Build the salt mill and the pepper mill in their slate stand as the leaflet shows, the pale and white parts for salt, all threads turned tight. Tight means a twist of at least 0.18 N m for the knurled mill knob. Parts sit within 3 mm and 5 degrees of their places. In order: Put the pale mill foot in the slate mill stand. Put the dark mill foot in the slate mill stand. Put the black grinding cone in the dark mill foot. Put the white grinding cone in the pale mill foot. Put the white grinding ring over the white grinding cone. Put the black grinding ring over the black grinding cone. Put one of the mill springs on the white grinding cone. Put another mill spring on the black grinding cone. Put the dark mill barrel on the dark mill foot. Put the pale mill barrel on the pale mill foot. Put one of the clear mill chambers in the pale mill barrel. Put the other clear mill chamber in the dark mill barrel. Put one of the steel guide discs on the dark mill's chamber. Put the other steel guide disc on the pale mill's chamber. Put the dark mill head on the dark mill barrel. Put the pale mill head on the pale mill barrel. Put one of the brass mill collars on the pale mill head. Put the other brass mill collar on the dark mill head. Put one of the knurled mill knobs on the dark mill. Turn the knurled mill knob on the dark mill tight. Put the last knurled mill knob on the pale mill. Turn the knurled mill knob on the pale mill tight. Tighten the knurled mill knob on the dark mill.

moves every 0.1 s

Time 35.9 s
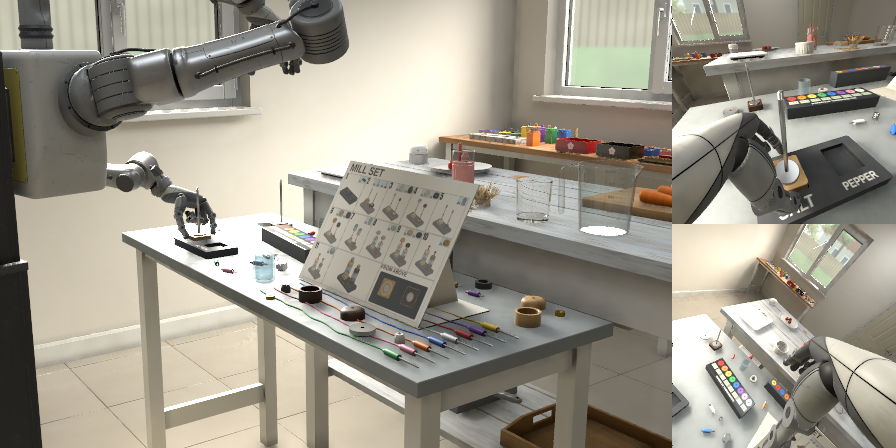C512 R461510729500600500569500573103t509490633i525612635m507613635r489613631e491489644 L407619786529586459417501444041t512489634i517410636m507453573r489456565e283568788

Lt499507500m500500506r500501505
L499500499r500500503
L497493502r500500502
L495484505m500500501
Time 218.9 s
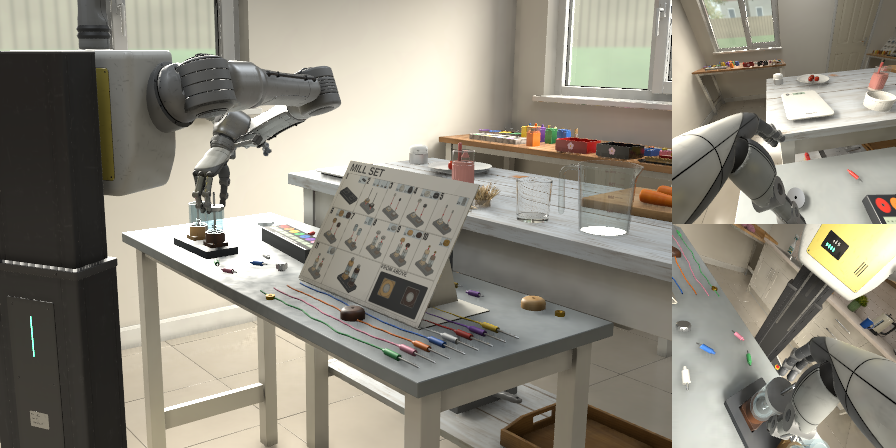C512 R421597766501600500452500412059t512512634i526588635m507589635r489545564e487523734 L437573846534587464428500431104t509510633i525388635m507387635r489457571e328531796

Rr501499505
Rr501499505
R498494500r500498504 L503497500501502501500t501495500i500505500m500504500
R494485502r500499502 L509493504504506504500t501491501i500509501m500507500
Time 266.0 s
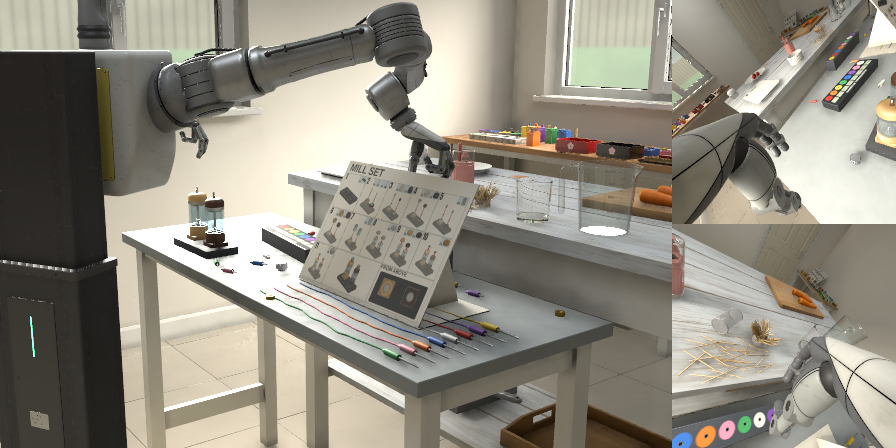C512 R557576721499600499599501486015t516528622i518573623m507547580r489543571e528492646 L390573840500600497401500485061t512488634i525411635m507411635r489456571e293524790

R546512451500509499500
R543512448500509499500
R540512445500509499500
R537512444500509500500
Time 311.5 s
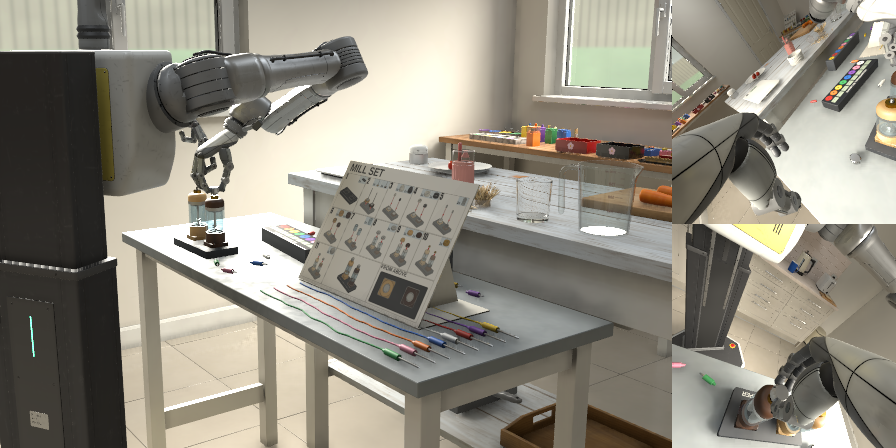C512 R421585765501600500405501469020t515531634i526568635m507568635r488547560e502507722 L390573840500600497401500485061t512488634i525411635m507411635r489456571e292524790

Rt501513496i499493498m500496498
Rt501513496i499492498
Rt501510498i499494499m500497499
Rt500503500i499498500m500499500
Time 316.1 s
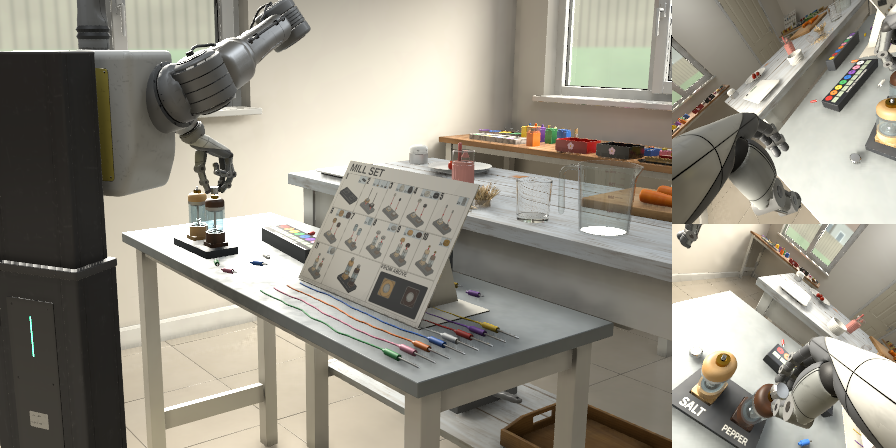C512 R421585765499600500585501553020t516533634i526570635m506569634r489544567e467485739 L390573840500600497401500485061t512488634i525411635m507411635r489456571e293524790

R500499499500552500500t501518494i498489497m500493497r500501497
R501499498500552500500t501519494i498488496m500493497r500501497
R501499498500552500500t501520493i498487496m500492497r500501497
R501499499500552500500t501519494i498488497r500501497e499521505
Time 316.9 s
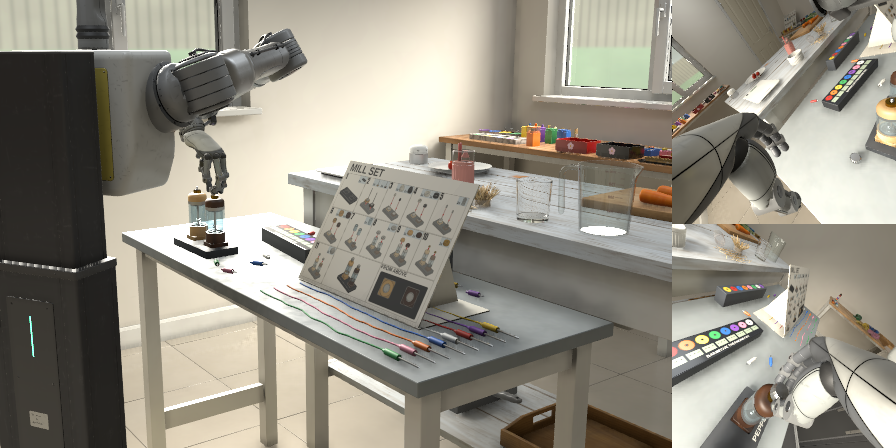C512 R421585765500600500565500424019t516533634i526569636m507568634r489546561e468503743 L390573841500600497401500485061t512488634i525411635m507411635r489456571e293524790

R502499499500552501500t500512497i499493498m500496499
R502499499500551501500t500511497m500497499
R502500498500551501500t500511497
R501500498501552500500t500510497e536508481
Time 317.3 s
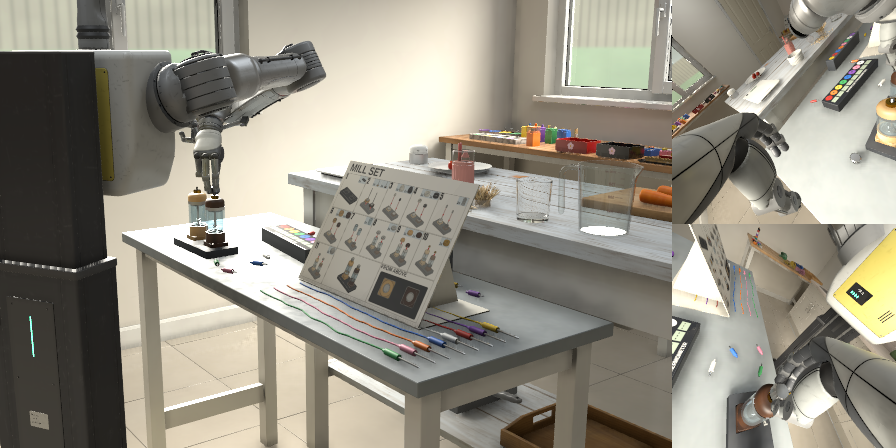C512 R421585765501600500485500401020t516533634i526570636m507569635r489546560e480509738 L390573841500600497401500485061t512488634i525411635m507411635r489456571e293524790

R501499498501552500500t500510497
R501499498501552501500t500510497
R501499499501552502500t500512497
R501499499501552501500t500513497m500496499
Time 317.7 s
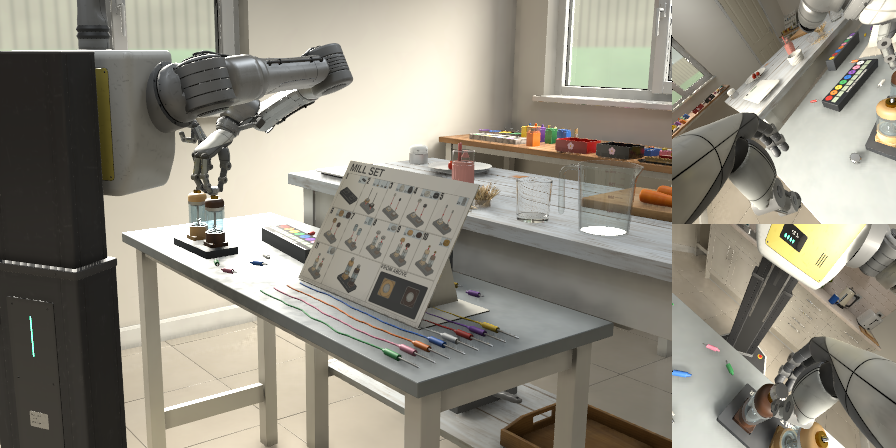C512 R421585765501600500421501439020t516532634i526569635m507568634r489546560e496510728 L390573841500600497401500485061t512488634i525411635m507411635r489456571e292524790

R501499498501548501500t500513497i498492498
R500499497501530501500t500513497
R500499498501512501500t500512497i499493498
R500499499501502501500t499508498i499495499m500498499
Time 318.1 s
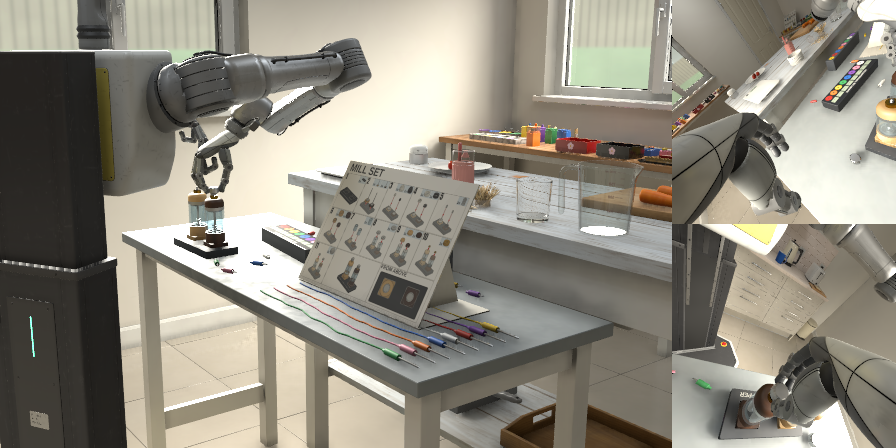C512 R421585765501600499402501481020t516532634i526569636m507568635r489546560e504507720 L390573840500600497401500485061t512488634i525411635m507411635r489456571e292524790

Rt499505499i499496499m500499500
Rt499505499r500500502
Rt499504499m500499500r500499502
Rt499503499i500497499m500500499
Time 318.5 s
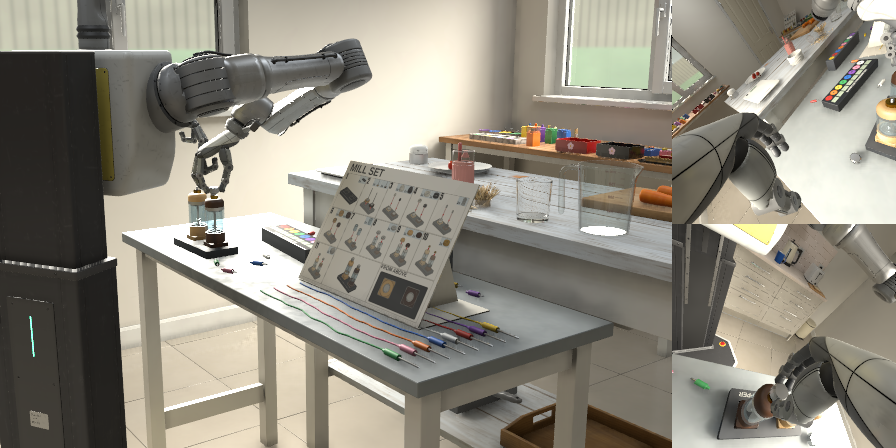C512 R421585765500600500402500480022t515531634i526570636m507569635r489545562e505508719 L390573841500600497401500485061t512488634i525411635m507411635r489456571e293524790

Rt500501500i500499500m500500499r500500499
Rt500501500i500501500m500501500r500501498
Rt500500499
Rt500499500i500501500m500501501
Ri500502500m500501500
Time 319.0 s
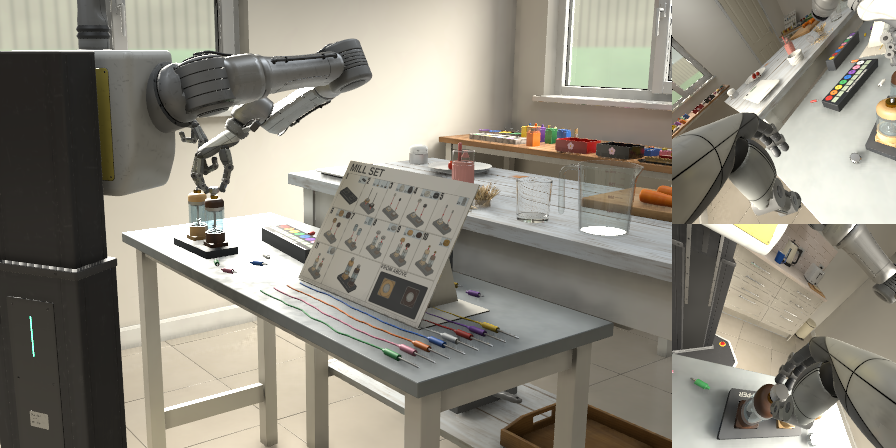C512 R421585765500600500402500480024t515530634i526571636m507570635r489546560e505508719 L390573841500600497401500485061t512488634i525411635m507411635r489456571e293524790

Rt500497500i500504500m500504500
Ri500504500m500504500
Rr500499502
Rm500501500r500499506
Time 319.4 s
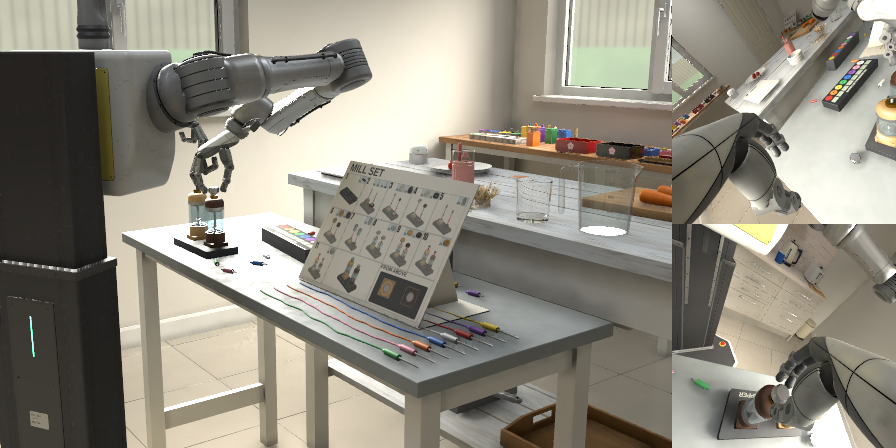C512 R421585765500600500402500480031t515527634i526575636m507574635r489546560e505508719 L390573841500600497401500485061t512488634i525411635m507411635r489456571e293524790

R501500499500497500500i500499500r500499506
R501500499500479500500r500499506e488505513
R500499499500460500500r500499505
R499499499500450500500r500499504
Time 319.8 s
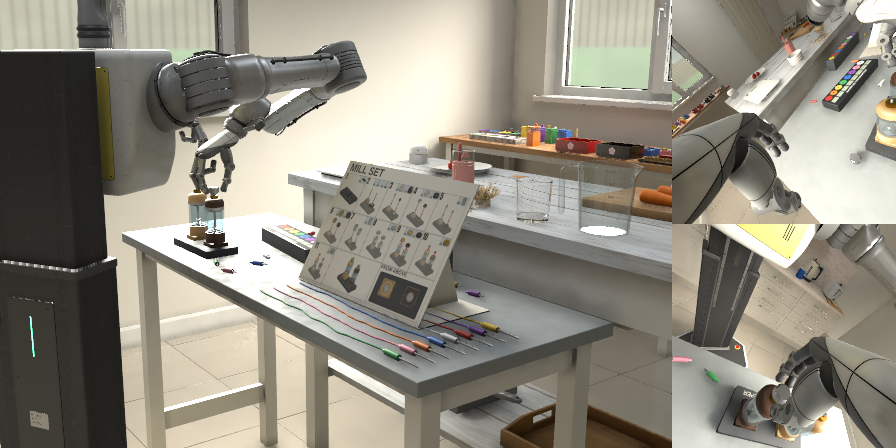C512 R422585765500600500408500461031t515527634i526574636m507575635r489545568e500509724 L390573840500600497401500485061t512488634i525411635m507411635r489456571e293523790

R499499499500448499500
R499499499500448499500r500499501
R500499499500448499500
R500499498500447499500r500500501
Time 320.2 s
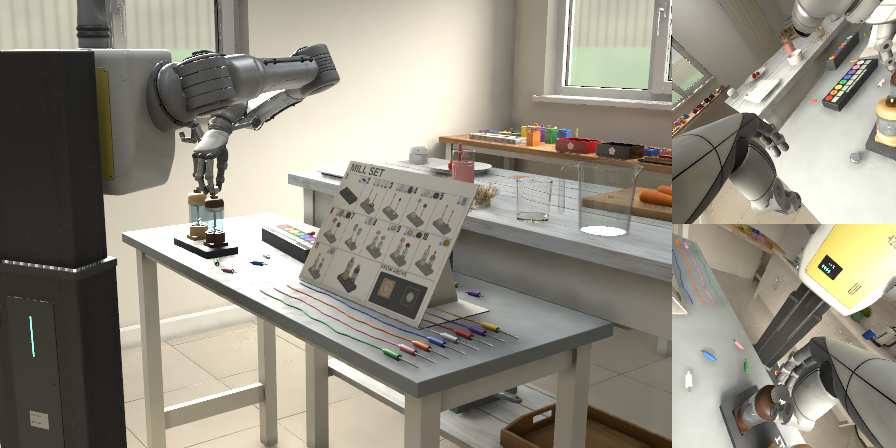C512 R421586765499600500468500405031t515527634i526574636m507575635r489543571e484510736 L390573841500600497401500485061t512488634i525411635m507411635r489456571e293523790

R500498498500447499500
R500499499500448499500
R500499499501448499500e468483512
R501498499501448499500
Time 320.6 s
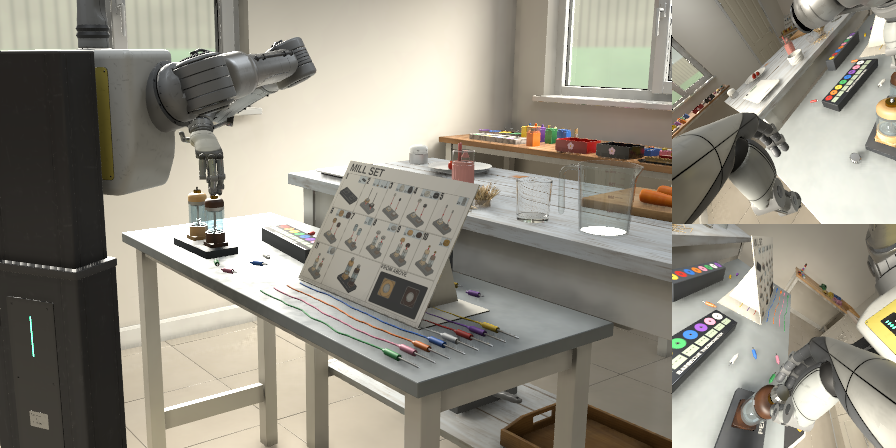C512 R421586765499600500542501409031t515527634i526574636m507575635r489544572e471505742 L390573841500600497401500485061t512488634i525411635m507411635r489456571e293523790

R501498499500448499500
R500499499500448499500
R501499499501447499500
R501498499501448499500
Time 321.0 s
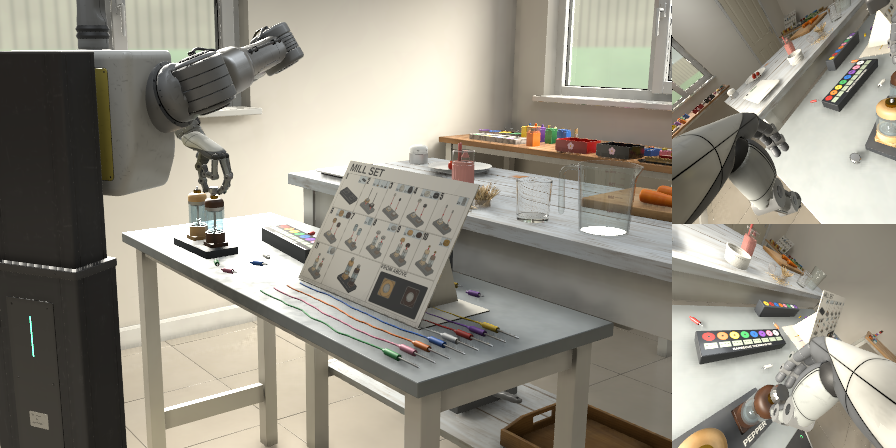C512 R421586765499600500593501463031t515527634i526574636m507575635r489544572e464497743 L390573841500600497401500485061t512488634i525411635m507411635r489456571e293523790

R500498498501448500500
R500499498500448500500
R500499499500448500500e508478491
R500498499501449500500
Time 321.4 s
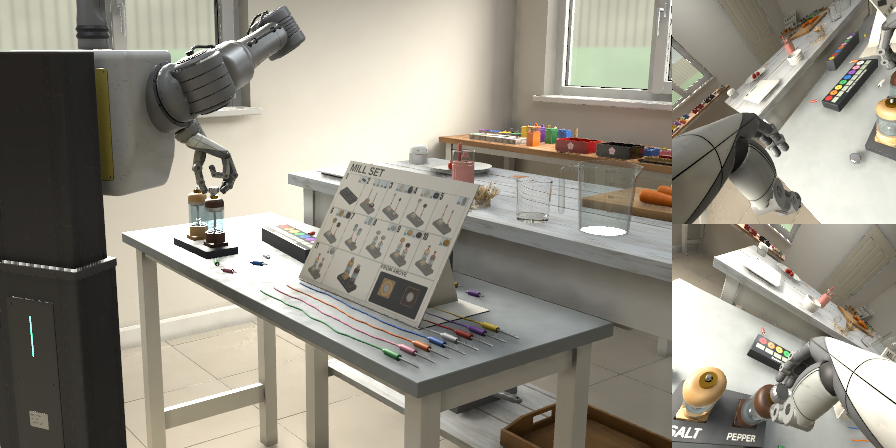C512 R421586765499600500592501538031t515527634i526574636m507575635r489544572e466488741 L390573841500600497401500485061t512488634i525411635m507411635r489456571e293523790

R501498498501452500500
R501499498500470500500
R501500498500489500500
hold
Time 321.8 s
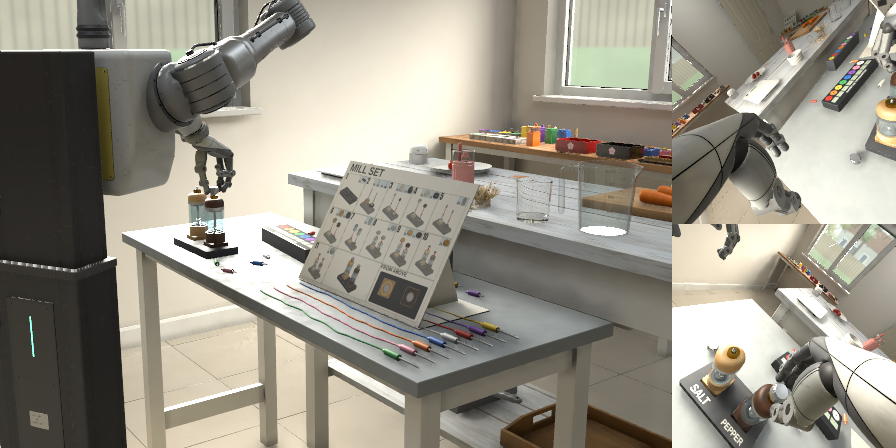C512 R421585765500600500565500576031t515527634i526574636m507575635r489544572e472483737 L390573840500600497401500485061t512488634i525411635m507411635r489456571e293523790

hold
Rt500502500i499497500m500498500
Rt501505500i499494500m500495500
hold
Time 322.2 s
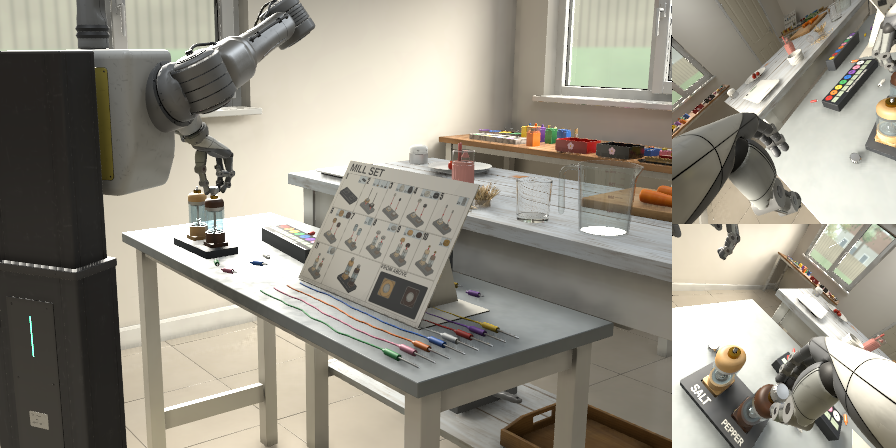C512 R421586765500600500566500575026t515529634i525571636m507572635r489544572e472483737 L390573841500600497401500485061t512488634i525411635m507411635r489456571e293523790

Rt500501500i500498499m500499500
Rt500509498i500494498m500497499r500500498
Rt501517495i499490497m500494497r500500497
R500499499500504500500t502520494i498489497m499492497r500500497
R501499499500521500500t502519494i498488497m499492497r500500497
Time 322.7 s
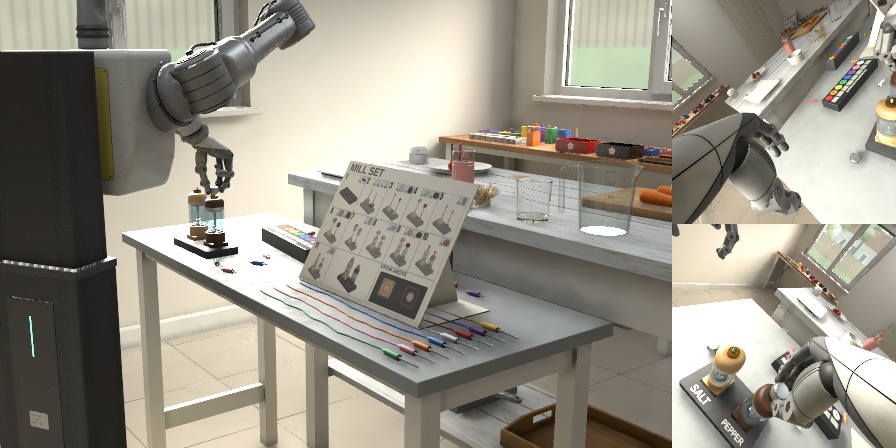C512 R421586765500600500567500574020t516533634i526570635m507568634r489544569e471483737 L390573841500600497401500485061t512488634i525411635m507411635r489456571e293523790

R501499499500540500500t501514496i498489497m500495498r500500497
R500499499500550500500t501513496i499490497r500500497
R499499499500552500500t501514496m500496499r500500497
R500499498500552500500t501515496r500501497
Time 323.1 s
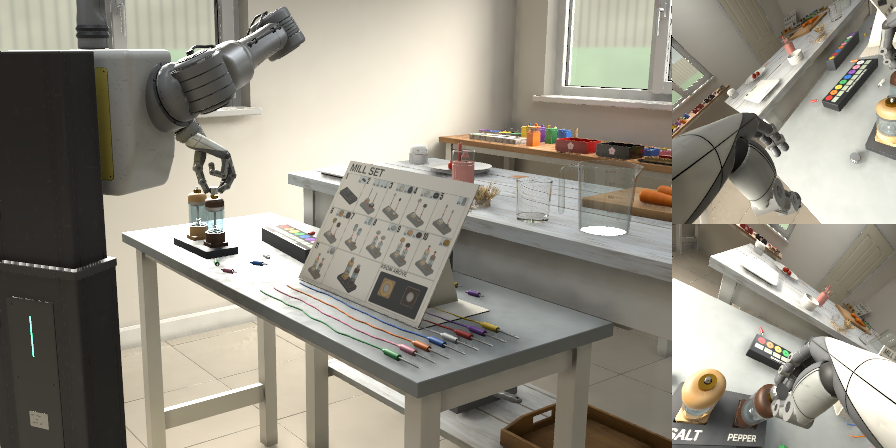C512 R421586765499600500598501518020t516532634i526569636m507568634r489544565e465491742 L389573841500600497401500485061t512488634i525411635m507411635r489456571e293523790

R501499498500552500500t501514496r500501497e493521507
R501499499500551500500t501513496r500501497
R501499499500551500500t501512497i498492498m500497499r500501498
R501499499500552500500t500511497
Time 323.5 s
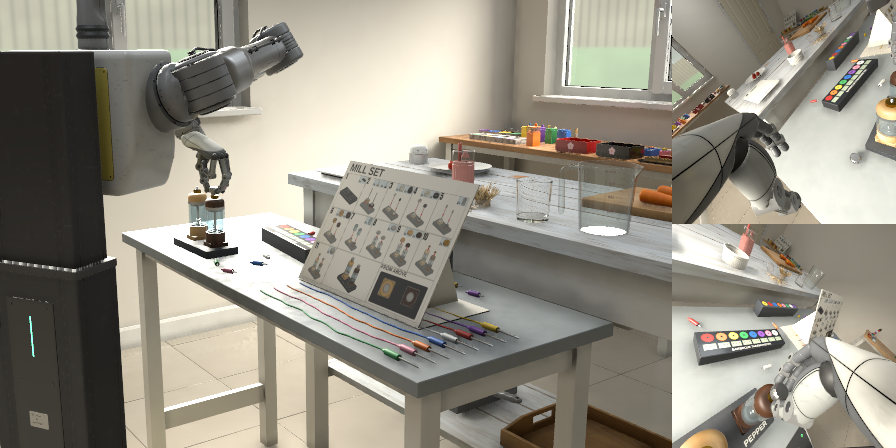C512 R421586765500600500584500445020t516532634i526569636m506568635r489545561e465499744 L390573841500600497401500485061t512488634i525411635m507411635r489456571e293523790

R501499499500552500500t500511497r500502499
R501499498500551501500t500510497i498492498m500498499
R501499498500551501500t500510498
R501499498501552500500t500510498i499493498
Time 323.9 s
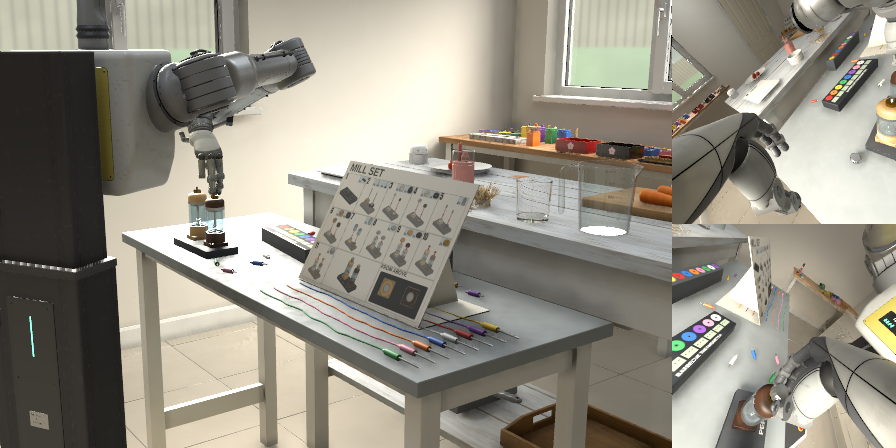C512 R421586765500600500523500403021t515532634i526569636m506568635r489547560e473508741 L390573841500600497401500485061t512488634i525411635m507411635r489456571e293523790

R501499499501552500500t500510498
R501499499501552501500t500509497e536510481
R502499498501552501500t500508497i499494498m500499499
R502499498501552501500t500507498
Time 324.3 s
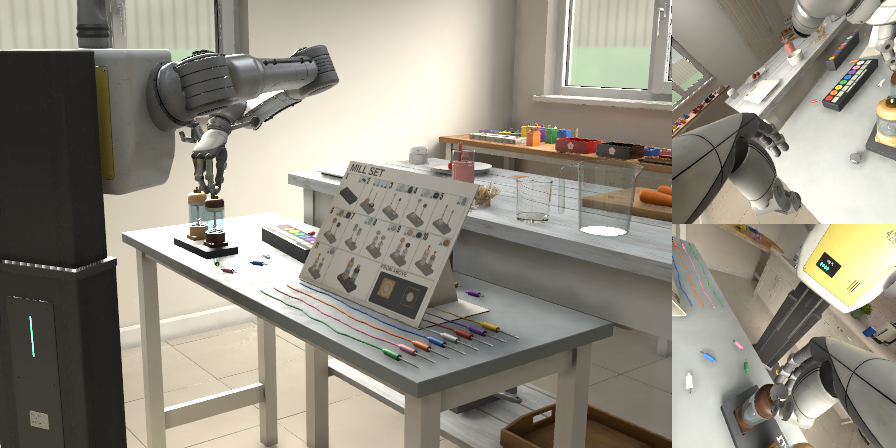C512 R421586766501600500458501409021t515531634i526569636m506568635r489547560e488511734 L390573841500600497401500485061t512488634i525411635m507411635r489456571e293523790

R501499498501551501500t500510497
R501499499501551501500t501514497i498491498m500496499e537496469
R501499498501548501500t501517495i498490497m500495498
R500498498501531502500t501517495i498489497
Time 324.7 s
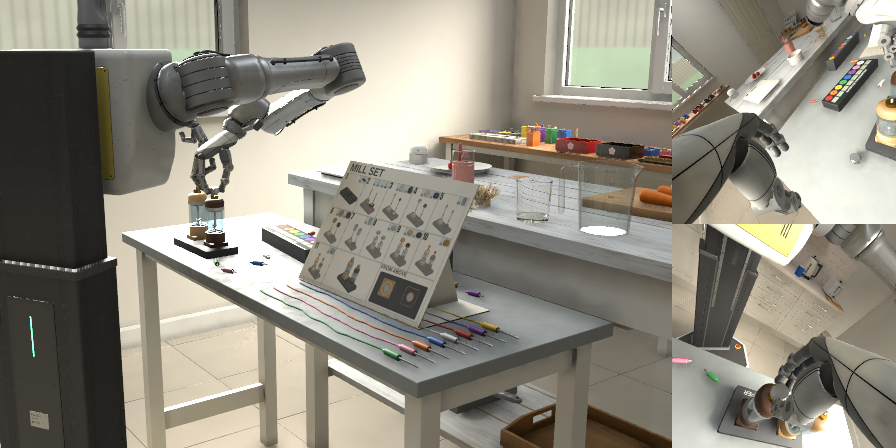C512 R421586765502600499405501470020t516532634i526569636m507568634r489547560e503509722 L390573841500600497401500485061t512488634i525411635m507411635r489456571e292523790

Rt501516496
R500499499501502501500t500512497i498491497m500497499
Rt500509498i498492498m500498500
Rt500508498i499493498
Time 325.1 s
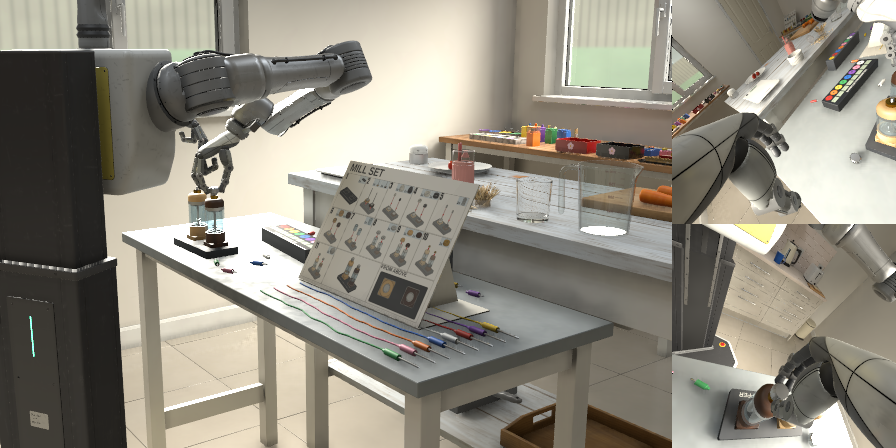C512 R421586766500600499402500481020t515532634i526569636m507568634r489547560e505509719 L390573841500600497401500485061t512488634i525411635m507411635r489456571e293523790

Rt500508498m500499500
Rt500506499i499495499
Rt500502500i499498500
Rt500500499i499500500m500501500
Rt500500499i500501500
Rt500500499i500501500m500501500
Rt500499500i500501500m500501500
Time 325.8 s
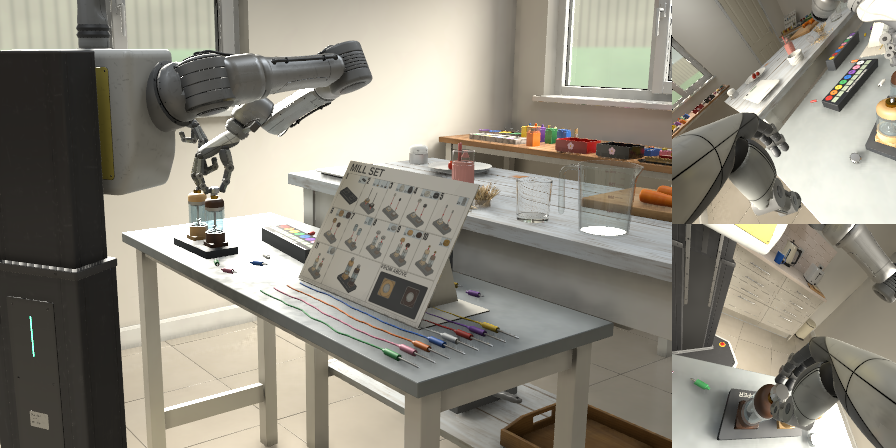C512 R421586765500600500402500480024t515530634i526571636m507569635r489547560e505509719 L390573841500600497401500485061t512488634i525411635m507411635r489456571e293523790

Rt500497501i500503500m500504500
Ri500504500
Rt500499500
Rr500498505
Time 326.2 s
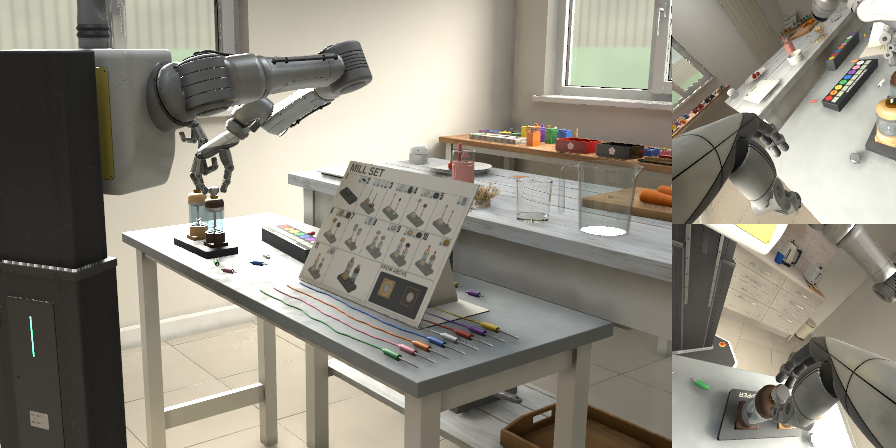C512 R421586765500600500402500480030t515527634i526574636m507573635r489547560e505509719 L390573841500600497401500485061t512488634i525411635m507411635r489456571e293523790

R501499499500496500500i500500499r500497507
R501499498501479500500m500501500r500497507
R500500498501460500500r500499505
R499500499500450499500r500500504
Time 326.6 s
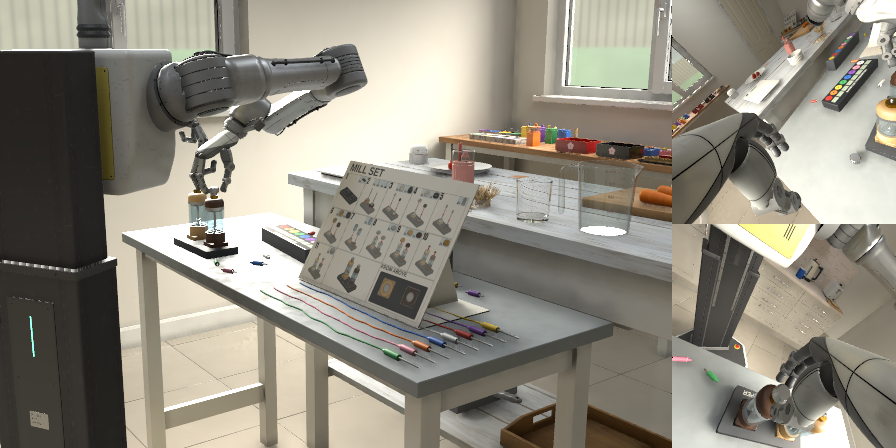C512 R421585765500600501408500461030t515528634i526574635m507574635r489544568e501511724 L390573840500600497401500485061t512488634i525411635m507411635r489456571e293523790

R499499500500448499500
R499498499500448499500
R500499498500448499500
R500499498500447499500e458491524
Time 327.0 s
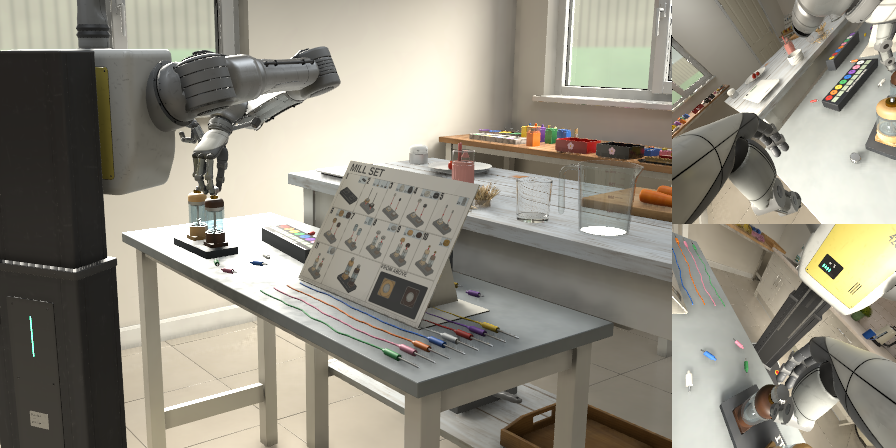C512 R421586765499600501459500409030t515528634i526574635m507574635r489544571e485511736 L390573841500600497401500485061t512488634i525411635m507411635r489456571e293523790

R500499498500447499500
R500499498500448499500
R501499498500448498500
R501499498500447498500
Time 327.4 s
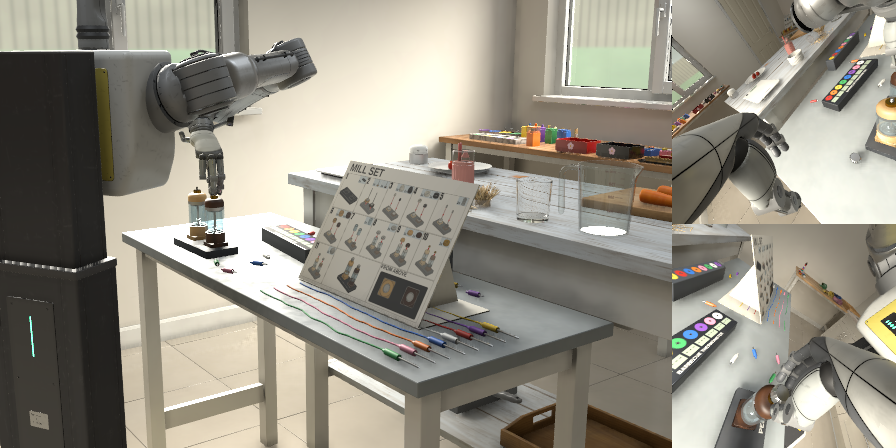C512 R421586765499600500542501409030t515527634i526574635m507574635r489544571e471506742 L390573841500600497401500485061t512488634i525411635m507411635r489456571e293524790

R500499499500447499500e472470506
R500499499500448499500
R501498498500448499500e483471500
R501498498500448500500
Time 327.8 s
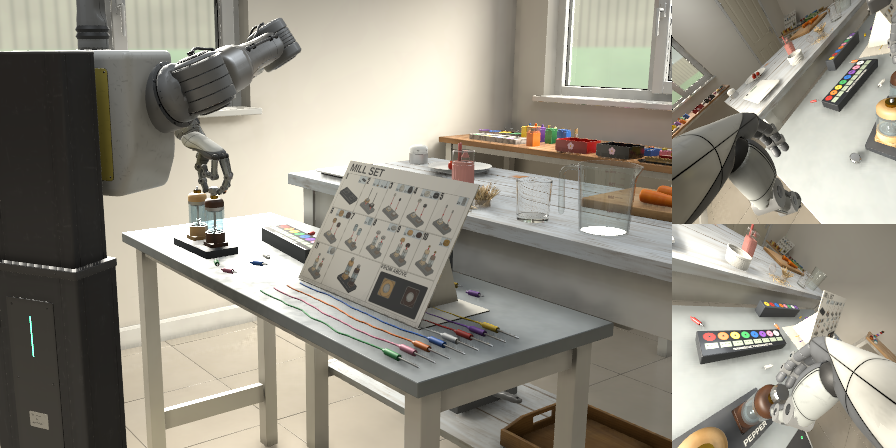C512 R421586765500600500593500464030t515527634i526574635m507574635r489544571e462494743 L389573841500600497401500485061t512488634i525411635m507411635r489456571e293524790

R501498499500449500500
R501499499501449500500
R500499498501449500500
R500499498501448500500
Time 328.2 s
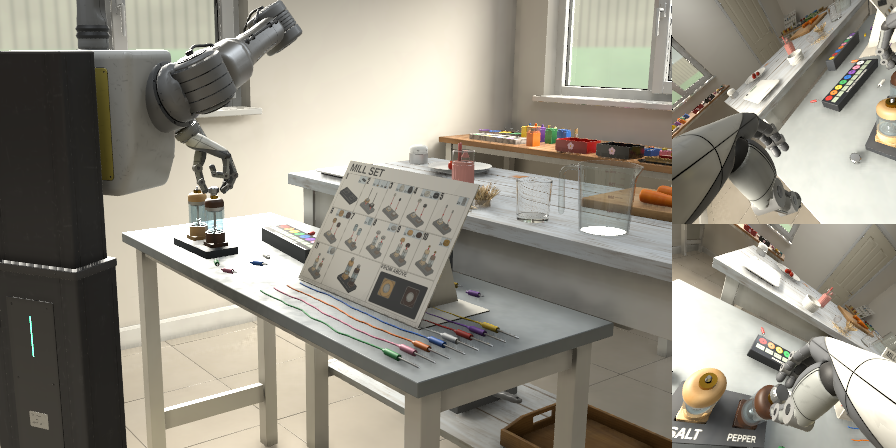C512 R421586766499600500593501538030t515527634i526574635m507574635r489544571e464485740 L390573841500600497401500485061t512488634i525411635m507411635r489456571e293523790

R500499498500452500500
R501499498500470500500
hold
R500500499500499500500
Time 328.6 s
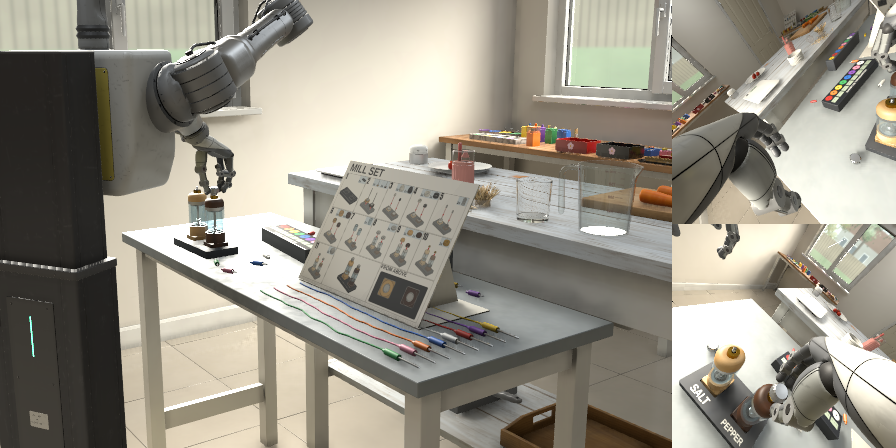C512 R421586765500600500566500575030t515527634i526574635m507574635r489544571e470481737 L390573840500600497401500485061t512488634i525411635m507411635r489456571e293524790

hold
Rt500503500i500497500m500497500
Rt501504500i500496500m500496500
Rt501504500i500496500m500496500
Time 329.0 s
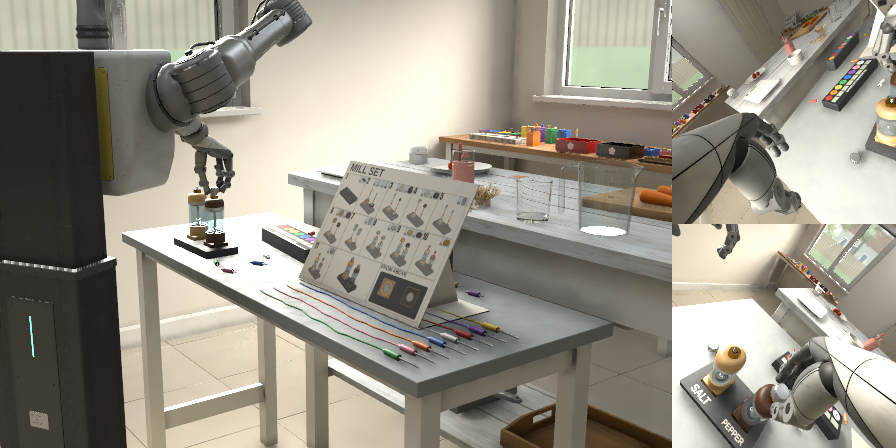C512 R421586765500600499566500575026t515530634i526572635m507572635r489544571e470481737 L390573841500600497401500485061t512488634i525411635m507411635r489456571e293523790

Rt500501500i499500500m500501500
R501499499t501509498i499496499m500497499r500500499
Rt502521493i499490497m500491496r500500497
Rt503529488i499485495m499486494
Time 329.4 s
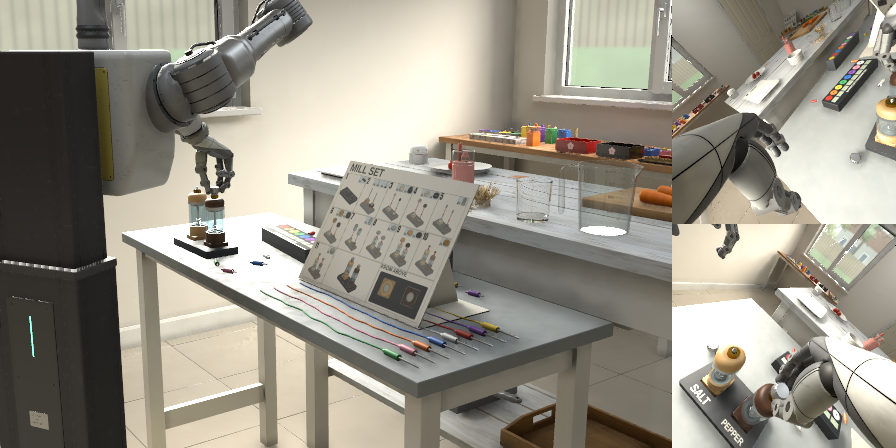C512 R421586765500600499566501575020t516533634i525571635m507570634r489544570e470481737 L390573841500600497401500485061t512488634i525411635m507411635r489456571e293523790

Rt502526490m499488495r500500497
R500499499501511500500t502525491r500500497e492502504
R500499499501531500500t502523491m500490496r500500497
R500499499500546500500t502522492i497486496m501491497r500500497
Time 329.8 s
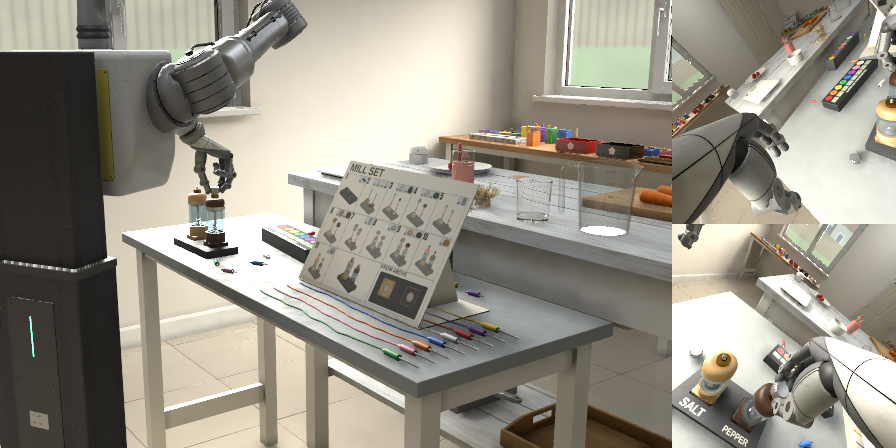C512 R421586765500600500585500553018t516534633i527570635m506568634r489544565e467482739 L390573840500600497401500485061t512488634i525411635m507411635r489456571e293524790

R500499499500552500500t501520493i497488496m501492497r500501497
R500499499500552500500t501518494m500493497r500501497
R501499498500552500500t501516495i498489497m500493498r500501497
R501499498500552500500t501515495m500494498r500501498e498522506
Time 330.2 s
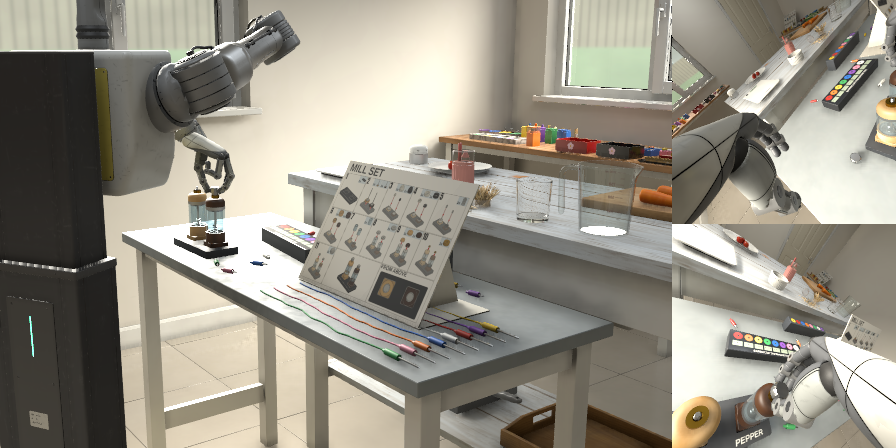C512 R421586765500600500598500480019t516534633i526570635m507568634r489545561e462492743 L390573841500600497401500485061t512488634i525411635m507411635r489456571e293524790

R501499498500552500500t501515495i498490497r500501499
R501499499500552500500t500514496r500501499
R501499499500552500500t500514496m500495498
R501499499500552501500t501515496m500494498
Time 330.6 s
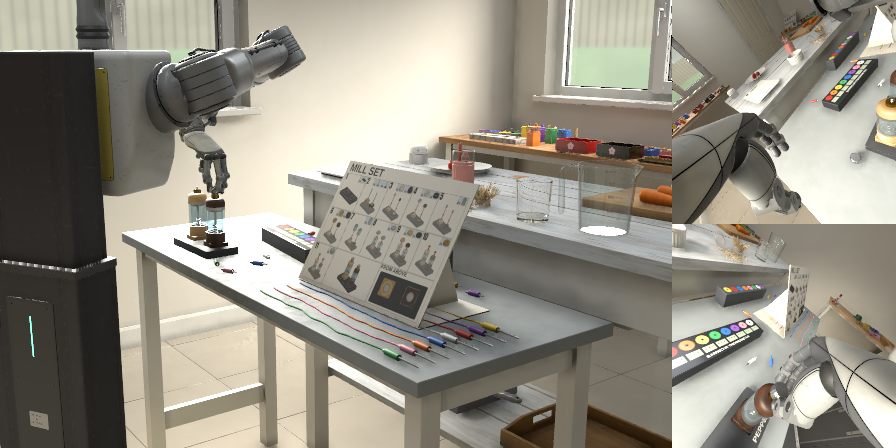C512 R421586765501600500557500418019t516533633i526570635m507568634r489546560e466500744 L390573841500600497401500485061t512488634i525411635m507411635r489456571e293524790

R501499498500552501500t501516495
R501499498500552501500t501516495e527516491
R501499499500552500500t501515495m500495498
R501499499500552500500t501515495
